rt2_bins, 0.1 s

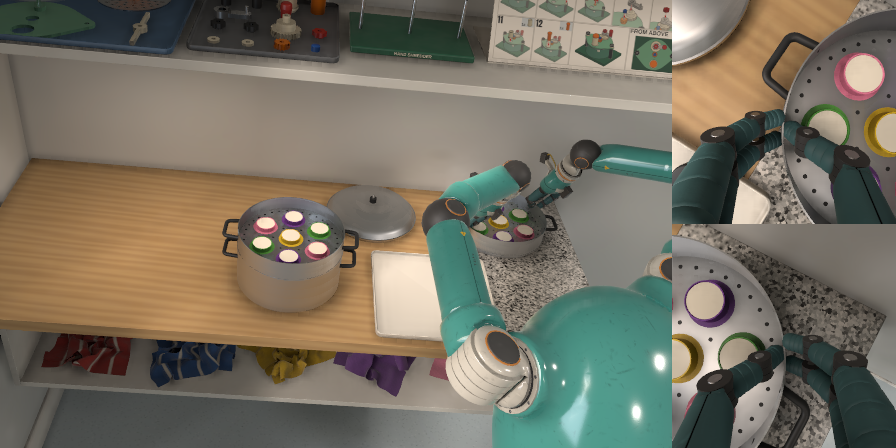R 582 -408 56, 42 -1 -91, 1 -100 1, 0, tips 0 -7 145, 12 6 146, -12 6 146. L 579 -176 55, 42 0 -91, -1 -100 0, 0, tips 0 7 145, 12 -6 146, -12 -7 147. Base. Camera -405 895 1097, 65 -45 -61, -50 -86 10

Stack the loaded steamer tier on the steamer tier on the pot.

0 128 128 130 128 128 128 254 128 128 128 128 128 128 128 128 128 128 128 131 128 128 128 255 128 128 128 128 128 128 128 128 128 128 128 128
